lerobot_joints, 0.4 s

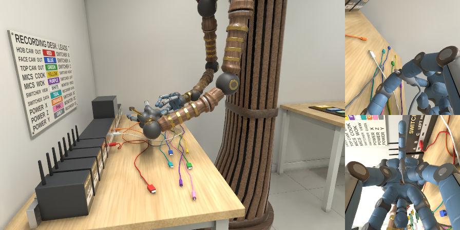R joints -60 -36 6 107 -106 -25 -19, 438 -2 176, 85 50 -16, -45 56 -69, 31, tips 0 -25 179, 25 0 179, 0 25 179, -25 0 179. L joints -1 2 10 68 91 -99 78, 507 21 166, 1 -100 7, 14 7 99, 7, tips 0 13 160, 116 0 177, 1 -14 164, -116 0 177. Torso joints 599. Base. Camera 535 1170 436, -14 -96 -25, -99 15 -3
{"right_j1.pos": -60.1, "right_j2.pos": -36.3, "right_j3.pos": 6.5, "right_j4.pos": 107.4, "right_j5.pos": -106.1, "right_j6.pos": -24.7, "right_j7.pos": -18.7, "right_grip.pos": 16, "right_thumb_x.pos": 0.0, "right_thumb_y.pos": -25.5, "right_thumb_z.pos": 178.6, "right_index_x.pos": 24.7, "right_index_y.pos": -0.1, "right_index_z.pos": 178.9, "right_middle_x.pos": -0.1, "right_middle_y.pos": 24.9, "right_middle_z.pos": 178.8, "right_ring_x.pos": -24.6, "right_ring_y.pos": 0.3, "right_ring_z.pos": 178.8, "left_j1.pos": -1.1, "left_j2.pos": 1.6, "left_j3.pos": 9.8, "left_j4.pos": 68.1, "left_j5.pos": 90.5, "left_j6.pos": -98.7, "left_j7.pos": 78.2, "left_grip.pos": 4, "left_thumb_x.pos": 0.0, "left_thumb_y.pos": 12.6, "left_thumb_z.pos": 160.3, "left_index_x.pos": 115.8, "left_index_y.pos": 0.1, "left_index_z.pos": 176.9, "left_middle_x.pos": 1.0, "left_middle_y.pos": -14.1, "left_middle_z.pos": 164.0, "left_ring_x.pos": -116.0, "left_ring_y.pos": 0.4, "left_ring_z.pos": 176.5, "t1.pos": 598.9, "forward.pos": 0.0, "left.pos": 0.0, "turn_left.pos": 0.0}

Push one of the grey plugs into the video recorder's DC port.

{"right_j1.pos": -68.0, "right_j2.pos": -36.3, "right_j3.pos": 13.3, "right_j4.pos": 105.7, "right_j5.pos": -110.3, "right_j6.pos": -21.8, "right_j7.pos": -10.7, "right_grip.pos": 16, "right_thumb_x.pos": 0.0, "right_thumb_y.pos": -25.6, "right_thumb_z.pos": 178.7, "right_index_x.pos": 25.0, "right_index_y.pos": -0.1, "right_index_z.pos": 179.1, "right_middle_x.pos": -0.1, "right_middle_y.pos": 25.2, "right_middle_z.pos": 178.9, "right_ring_x.pos": -24.9, "right_ring_y.pos": 0.3, "right_ring_z.pos": 179.0, "left_j1.pos": -1.1, "left_j2.pos": 1.6, "left_j3.pos": 9.8, "left_j4.pos": 68.0, "left_j5.pos": 90.5, "left_j6.pos": -98.7, "left_j7.pos": 78.2, "left_grip.pos": 0, "left_thumb_x.pos": 0.0, "left_thumb_y.pos": 6.9, "left_thumb_z.pos": 156.0, "left_index_x.pos": 116.0, "left_index_y.pos": 0.1, "left_index_z.pos": 176.7, "left_middle_x.pos": 1.1, "left_middle_y.pos": -5.0, "left_middle_z.pos": 157.9, "left_ring_x.pos": -115.1, "left_ring_y.pos": 0.4, "left_ring_z.pos": 177.2, "t1.pos": 598.8, "forward.pos": 0.0, "left.pos": 0.0, "turn_left.pos": 0.0}
